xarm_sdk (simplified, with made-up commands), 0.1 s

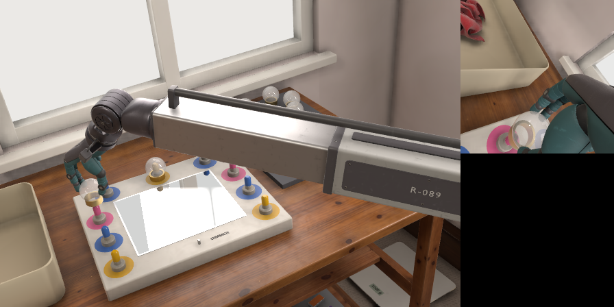R 892 284 909, 0 0 -100, 98 20 0, 44, tips 15 15 122, 23 74 123, 5 74 123, -8 29 64, -17 31 57. Base. Camera 13 777 1566, 57 -62 -54, -77 -63 -10
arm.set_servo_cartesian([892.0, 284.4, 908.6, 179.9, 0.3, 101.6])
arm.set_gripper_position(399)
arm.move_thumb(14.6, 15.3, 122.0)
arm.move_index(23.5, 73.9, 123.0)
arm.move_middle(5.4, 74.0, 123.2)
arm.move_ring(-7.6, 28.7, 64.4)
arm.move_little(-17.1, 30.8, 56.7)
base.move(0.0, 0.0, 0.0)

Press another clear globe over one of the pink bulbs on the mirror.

arm.set_servo_cartesian([891.9, 285.1, 897.3, 180.6, 0.3, 101.6])
arm.set_gripper_position(253)
arm.move_thumb(19.1, 57.3, 105.0)
arm.move_index(21.0, 51.9, 117.5)
arm.move_middle(5.4, 52.0, 114.2)
arm.move_ring(-7.8, 28.7, 63.2)
arm.move_little(-16.5, 31.0, 57.4)
base.move(0.0, -0.1, 0.0)
